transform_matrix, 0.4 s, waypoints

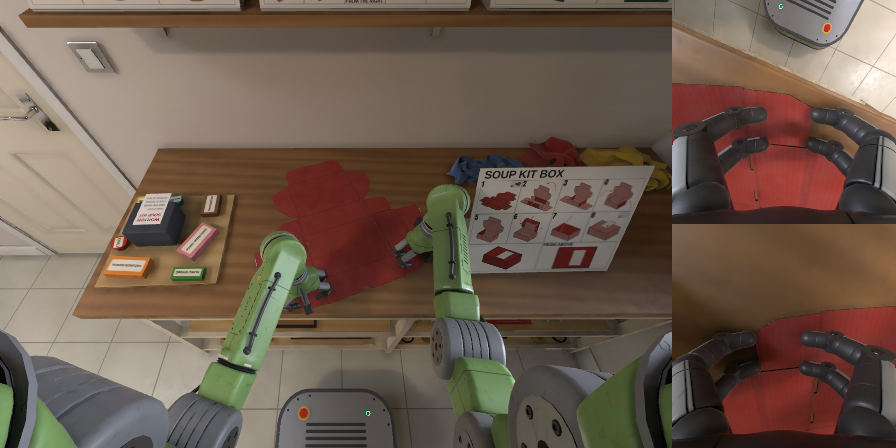R 501 -221 3, -4 12 -99, -34 93 12, 43, tips 18 -35 132, 18 24 129, -18 24 129, -18 -34 131. L 391 74 2, 4 -12 -99, -34 93 -13, 42, tips 18 34 131, 18 -24 129, -18 -24 129, -18 33 130. Base. Head 0 55. Camera 103 -1 753, 57 0 -82, 0 -100 0
right matrix: -0.940 -0.338 -0.038 0.501 -0.340 0.933 0.116 -0.221 -0.004 0.122 -0.993 0.003; gripper: 0.043; thumb: 0.018 -0.035 0.132; index: 0.018 0.024 0.129; middle: -0.018 0.024 0.129; ring: -0.018 -0.034 0.131
left matrix: -0.938 -0.344 0.041 0.391 -0.346 0.930 -0.121 0.074 0.004 -0.128 -0.992 0.002; gripper: 0.042; thumb: 0.018 0.034 0.131; index: 0.018 -0.024 0.129; middle: -0.018 -0.024 0.129; ring: -0.018 0.033 0.130
base: 0.000 0.000 0.000
head: 0.000 0.961

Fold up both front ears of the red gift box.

right matrix: -0.977 -0.210 -0.023 0.473 -0.211 0.968 0.135 -0.197 -0.006 0.137 -0.991 0.000; gripper: 0.028; thumb: 0.018 -0.028 0.130; index: 0.018 0.025 0.130; ring: -0.018 -0.025 0.129
left matrix: -0.977 -0.210 0.023 0.408 -0.211 0.968 -0.134 0.100 0.006 -0.136 -0.991 0.000; gripper: 0.028; thumb: 0.018 0.028 0.130; index: 0.018 -0.025 0.130; middle: -0.018 -0.025 0.130; ring: -0.018 0.027 0.129
